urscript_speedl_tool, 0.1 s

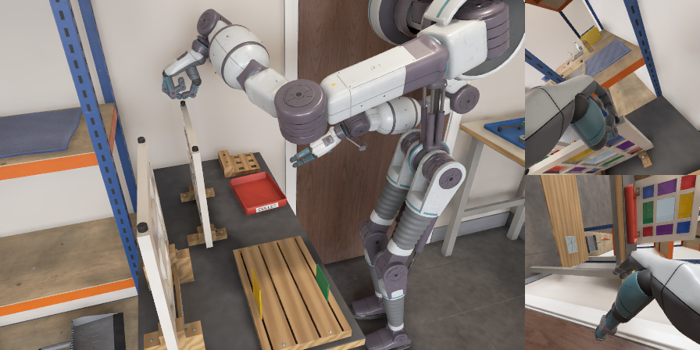R 160 793 1412, -45 69 57, -78 1 -62, 119, tips 21 -14 152, 30 130 154, 6 130 154. L -276 442 1184, -5 100 -1, 96 5 27, 0, tips 24 -48 130, 30 -66 134, 9 -57 76. Base. Camera 774, -2 53 85, 100 4 0

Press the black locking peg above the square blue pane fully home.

speedl(in_tool([0.000, 0.000, 0.000, 0.00, 0.00, 0.00]), a=5) # right
rq_move(0) # right
set_thumb([0.000, 0.000, 0.000]) # right
set_index([0.000, 0.000, 0.000]) # right
set_middle([0.000, 0.000, 0.000]) # right
speedl(in_tool([-0.001, 0.001, 0.010, 0.00, 0.00, 0.00]), a=5) # left
rq_move(254) # left
set_thumb([0.000, 0.000, 0.000]) # left
set_index([0.000, 0.000, 0.000]) # left
set_middle([0.000, 0.007, 0.022]) # left
set_base([0.000, 0.000, 0.00])
